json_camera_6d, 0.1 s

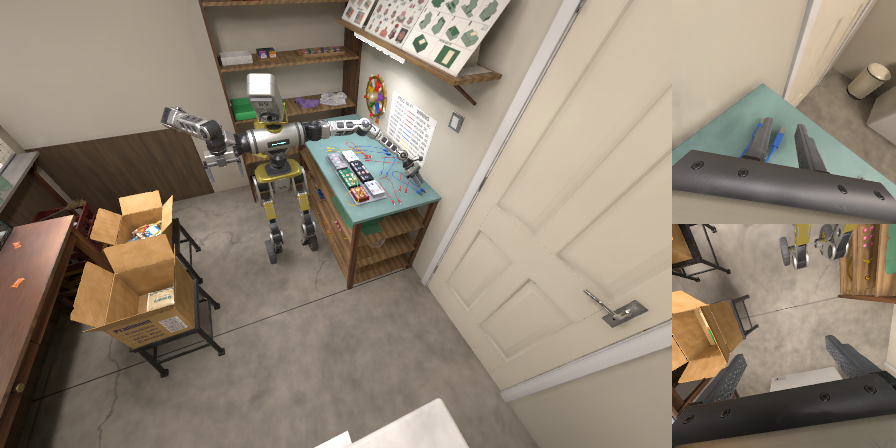R -466 -205 1114, -2 68 73, 92 -27 27, 110. L 525 -253 1614, 59 79 16, -62 57 -54, 32. Base. Camera 1882, 2 -68 -73
{"right": {"position": [-0.466, -0.205, 1.114], "rotation": [-0.383, -0.684, 0.621, 0.924, -0.268, 0.274], "gripper": 0.110}, "left": {"position": [0.525, -0.253, 1.614], "rotation": [0.519, -0.220, -0.826, -0.619, 0.569, -0.541], "gripper": 0.032}, "base": [0.000, 0.000, 0.000]}

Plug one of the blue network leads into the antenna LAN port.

{"right": {"position": [-0.466, -0.205, 1.114], "rotation": [-0.383, -0.684, 0.621, 0.924, -0.268, 0.274], "gripper": 0.110}, "left": {"position": [0.526, -0.237, 1.632], "rotation": [0.513, -0.225, -0.828, -0.620, 0.571, -0.539], "gripper": 0.032}, "base": [0.000, 0.000, 0.000]}
